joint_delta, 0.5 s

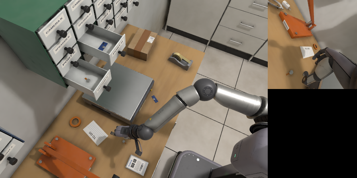R joints 103 -3 55 70 -114 -45 79, 600 133 96, 12 -4 -99, 96 24 11, 29, tips 13 7 96, 14 61 92, 5 36 62, -8 33 56. Torso joints 831. Camera 430 341 1052, 22 -44 -87, -89 -46 1

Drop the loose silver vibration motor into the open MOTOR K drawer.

R429564540458656648110491t501506495i500498500m501500500r500500499
